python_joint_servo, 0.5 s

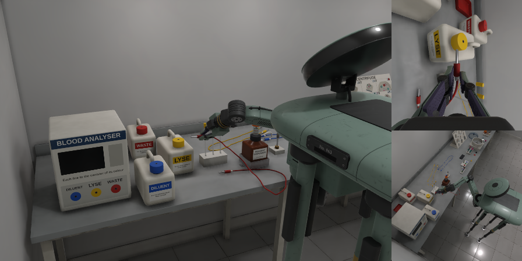R joints 51 94 -68 126 63 -79 -16, 764 123 999, 74 22 -64, 67 -7 74, 12. Torso joints 597. Base. Camera -500 681 1565, 86 -35 -37, -38 -93 0
arm.servo_j([0.897, 1.640, -1.189, 2.197, 1.104, -1.377, -0.275])
arm.gripper.move(0.012)
torso.move(0.597)
base.move(0.000, 0.000, 0.000)

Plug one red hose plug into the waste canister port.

arm.servo_j([0.729, 1.742, -1.346, 2.243, 0.496, -1.404, -0.110])
arm.gripper.move(0.000)
